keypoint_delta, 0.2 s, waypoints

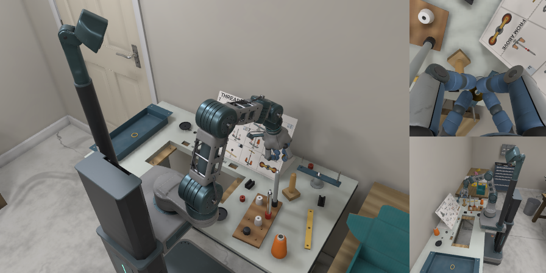R 241 997 1037, 22 97 13, 78 -26 57, 21, tips 0 -16 152, 10 0 149, 0 24 157, -25 0 157. Base. Camera 1206, -4 65 76, 100 7 0

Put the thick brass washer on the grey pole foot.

R563506513496497506467510484t500516490i477500483m500459470r542500470 B500500500
